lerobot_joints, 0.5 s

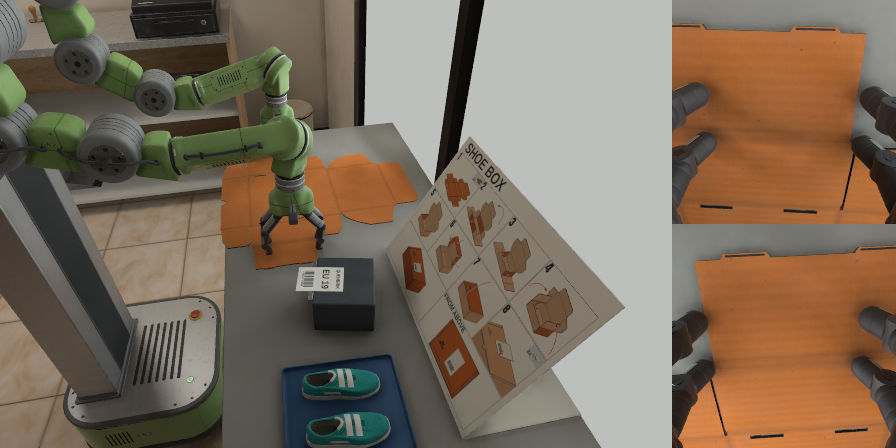R joints 0 -13 75 31 139 118 -39, 504 -202 17, -4 -2 -100, -100 1 4, 94, tips 18 -55 146, 18 55 147, -18 55 147, -18 -57 146. L joints 1 -3 44 63 128 136 -52, 504 208 17, -5 2 -100, 100 0 -5, 94, tips 18 55 146, 18 -55 147, -18 -55 147, -18 56 146. Torso joints 712. Base. Camera 483 -938 658, 12 77 -63, 98 -18 -2
{"right_j1.pos": 0.0, "right_j2.pos": -13.5, "right_j3.pos": 75.4, "right_j4.pos": 31.5, "right_j5.pos": 139.2, "right_j6.pos": 117.9, "right_j7.pos": -39.0, "right_grip.pos": 74, "right_thumb_x.pos": 18.4, "right_thumb_y.pos": -54.9, "right_thumb_z.pos": 146.3, "right_index_x.pos": 18.4, "right_index_y.pos": 54.7, "right_index_z.pos": 146.7, "right_middle_x.pos": -18.4, "right_middle_y.pos": 54.7, "right_middle_z.pos": 146.7, "right_ring_x.pos": -18.4, "right_ring_y.pos": -57.3, "right_ring_z.pos": 146.4, "left_j1.pos": 0.8, "left_j2.pos": -2.9, "left_j3.pos": 44.3, "left_j4.pos": 63.0, "left_j5.pos": 127.6, "left_j6.pos": 136.3, "left_j7.pos": -52.4, "left_grip.pos": 74, "left_thumb_x.pos": 18.4, "left_thumb_y.pos": 55.1, "left_thumb_z.pos": 146.5, "left_index_x.pos": 18.4, "left_index_y.pos": -54.7, "left_index_z.pos": 146.6, "left_middle_x.pos": -18.4, "left_middle_y.pos": -54.7, "left_middle_z.pos": 146.6, "left_ring_x.pos": -18.4, "left_ring_y.pos": 56.3, "left_ring_z.pos": 146.3, "t1.pos": 711.9, "forward.pos": 0.0, "left.pos": 0.0, "turn_left.pos": 0.0}

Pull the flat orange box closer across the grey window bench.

{"right_j1.pos": -0.2, "right_j2.pos": -20.8, "right_j3.pos": 80.2, "right_j4.pos": 33.0, "right_j5.pos": 138.7, "right_j6.pos": 118.3, "right_j7.pos": -39.6, "right_grip.pos": 74, "right_thumb_x.pos": 18.4, "right_thumb_y.pos": -54.8, "right_thumb_z.pos": 146.3, "right_index_x.pos": 18.4, "right_index_y.pos": 54.6, "right_index_z.pos": 146.6, "right_middle_x.pos": -18.4, "right_middle_y.pos": 54.6, "right_middle_z.pos": 146.6, "right_ring_x.pos": -18.4, "right_ring_y.pos": -48.2, "right_ring_z.pos": 147.3, "left_j1.pos": 0.7, "left_j2.pos": -8.6, "left_j3.pos": 45.6, "left_j4.pos": 68.0, "left_j5.pos": 125.2, "left_j6.pos": 139.4, "left_j7.pos": -54.7, "left_grip.pos": 74, "left_thumb_x.pos": 18.4, "left_thumb_y.pos": 54.8, "left_thumb_z.pos": 146.1, "left_index_x.pos": 18.4, "left_index_y.pos": -55.0, "left_index_z.pos": 146.6, "left_middle_x.pos": -18.4, "left_middle_y.pos": -55.0, "left_middle_z.pos": 146.6, "left_ring_x.pos": -18.4, "left_ring_y.pos": 49.4, "left_ring_z.pos": 147.5, "t1.pos": 713.7, "forward.pos": 0.0, "left.pos": 0.1, "turn_left.pos": 0.0}
